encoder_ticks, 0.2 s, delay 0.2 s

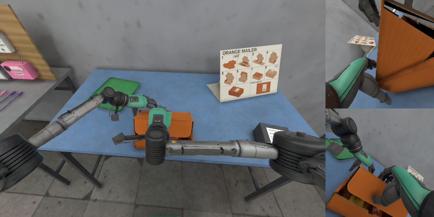R joints 56 24 -87 117 -8 -94 90, 447 23 154, 43 -1 -90, 90 -6 43, 52, tips 15 15 124, 21 83 126, 4 83 125, -12 80 122, -27 82 109. L joints 52 29 -57 62 102 -48 -79, 590 84 61, 25 -21 -95, -17 95 -25, 96, tips 15 12 123, 20 -105 124, 3 -106 125, -13 -107 121, -28 -105 102. Torso joints 326. Base. Head 0 43. Camera 104 -1 585, 70 -1 -71, -1 -100 0
2686,2322,1055,3376,1957,974,3067,52,15,15,124,21,83,126,4,83,125,-12,80,122,-27,82,109,2642,2381,1394,2753,3207,1497,1147,96,15,12,123,20,-105,124,3,-106,125,-13,-107,121,-28,-105,102,326,0,0,2048,2043,2532

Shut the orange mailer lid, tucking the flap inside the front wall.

2661,2316,981,3348,1818,974,3130,33,16,21,124,21,79,126,4,79,125,-12,78,122,-27,79,109,2642,2381,1391,2752,3204,1496,1146,96,15,12,123,23,-106,124,4,-106,125,-13,-107,121,-28,-105,102,326,0,0,2048,2043,2532
